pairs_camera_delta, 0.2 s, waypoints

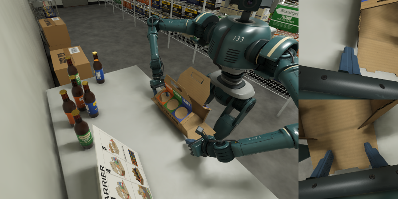R 83 -19 1081, 21 93 32, -86 33 -39, 70. L 188 200 799, -40 5 91, 86 -32 40, 0. Base. Camera 1507, 1 -76 -65

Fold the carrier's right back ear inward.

R: position x=+0 y=+4 z=+4 rotation rx=-0.6 ry=+0.5 rz=-0.5 grip=+1 | L: position x=-14 y=-11 z=+14 rotation rx=-0.5 ry=+0.0 rz=+0.0 | base forward=+0 left=+0 turn_left=+0.0
